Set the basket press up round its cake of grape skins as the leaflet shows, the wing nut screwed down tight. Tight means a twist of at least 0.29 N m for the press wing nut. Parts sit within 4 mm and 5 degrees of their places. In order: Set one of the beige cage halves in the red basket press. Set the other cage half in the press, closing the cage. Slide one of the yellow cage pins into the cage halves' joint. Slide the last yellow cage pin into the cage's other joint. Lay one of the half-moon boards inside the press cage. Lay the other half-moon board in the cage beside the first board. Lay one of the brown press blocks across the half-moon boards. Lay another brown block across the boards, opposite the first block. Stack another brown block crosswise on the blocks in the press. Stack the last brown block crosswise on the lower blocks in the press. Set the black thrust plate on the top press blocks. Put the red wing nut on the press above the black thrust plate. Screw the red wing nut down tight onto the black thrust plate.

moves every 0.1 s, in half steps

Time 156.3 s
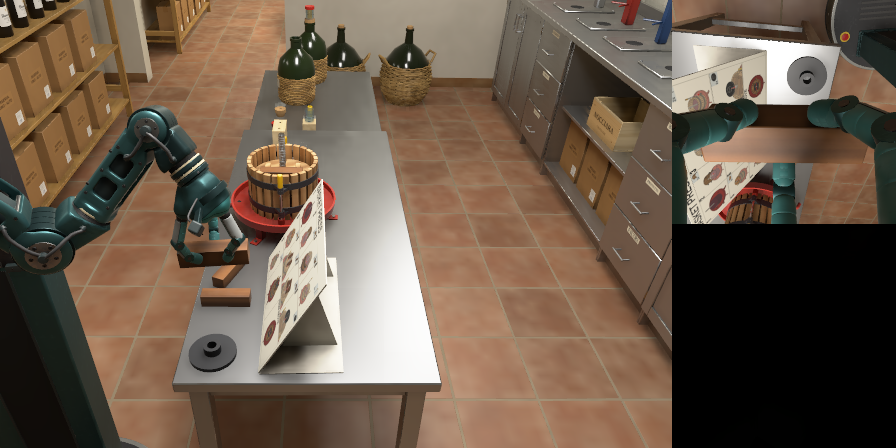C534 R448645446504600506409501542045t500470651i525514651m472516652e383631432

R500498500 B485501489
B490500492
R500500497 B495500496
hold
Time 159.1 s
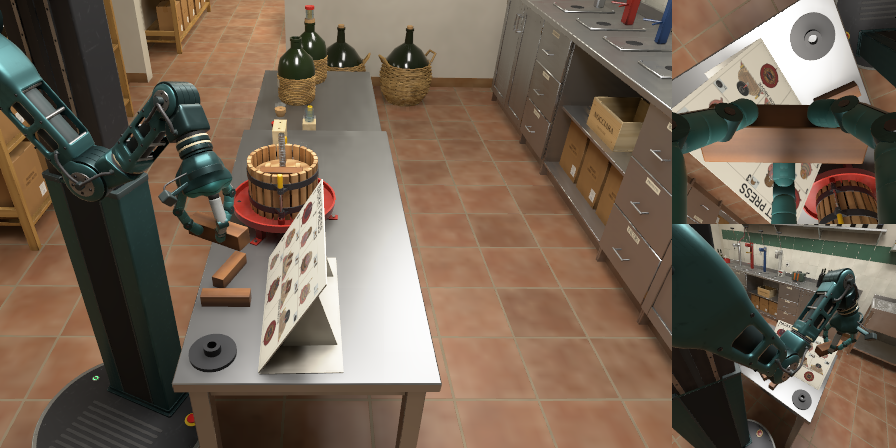C534 R446645464506600503447501585045t500470651i525514651m472516652e384631487

R499500496 B495500498
B494500508
B487500518
B480500530
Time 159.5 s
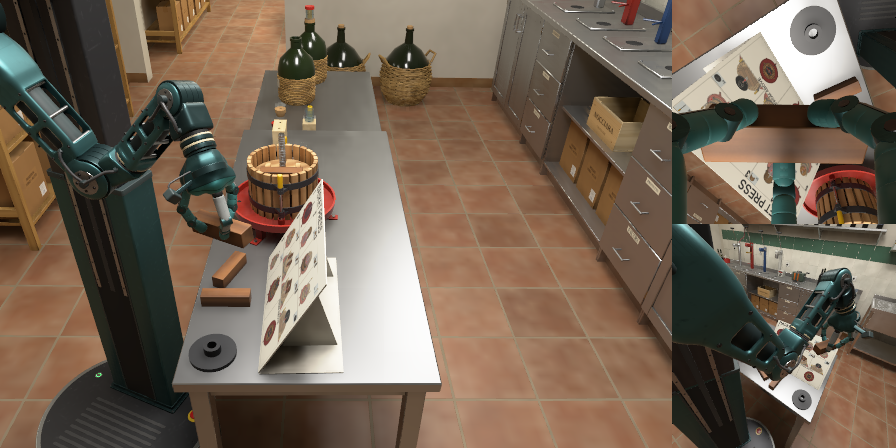C534 R447645467506600503446500584045t500470651i525514651m472516652e386631492

R505498512 B473499542
B466499553
B461498561
B457497569
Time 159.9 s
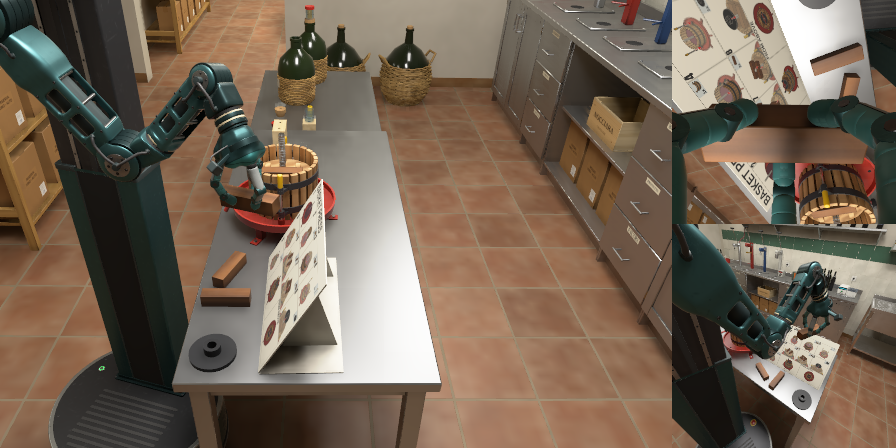C534 R459645497506600504435501576045t500470651i525514651m472516652e394631510

R498498501 B453497574
B449496577
B447496581
B446495583
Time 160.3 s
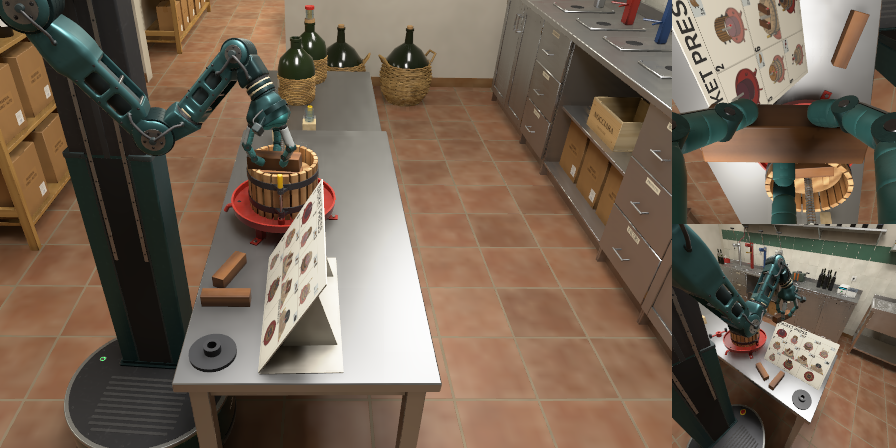C534 R467645542504600505419501559045t500470651i525514651m472516652e401631542

R497498503 B446495582
B447495580
B449496575
B452496570
